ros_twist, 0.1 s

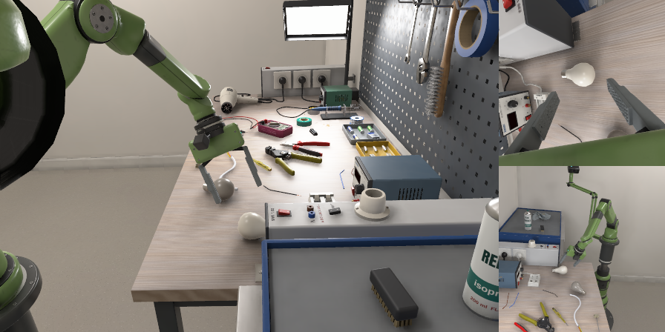R 487 -5 902, 4 -47 -88, -76 55 -33, 86. Camera 18 -557 1305, 61 67 -43, 72 -69 -4

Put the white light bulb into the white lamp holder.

twist: {linear: {x: -0.015, y: -0.077, z: -0.007}, angular: {x: -0.98, y: 0.65, z: 1.34}}
gripper: {position: 0.086}
